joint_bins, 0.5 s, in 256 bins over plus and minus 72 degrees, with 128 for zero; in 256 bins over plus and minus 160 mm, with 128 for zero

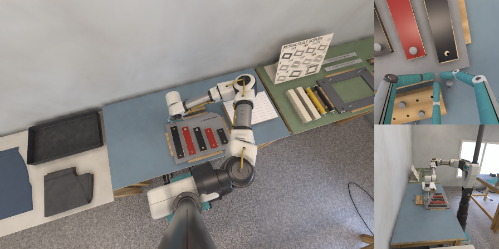R joints 89 35 -115 118 75 -68 42, 475 -86 73, 0 0 -100, 72 70 0, 12, tips 0 -12 198, 11 7 198, -11 6 198. Torso joints 499. Base. Camera 30 -25 1138, 34 -11 -93, -30 -95 0

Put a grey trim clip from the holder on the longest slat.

125 124 128 131 124 126 137 42 128 128 128 128 128 128 128 129 127 128 128 128 128
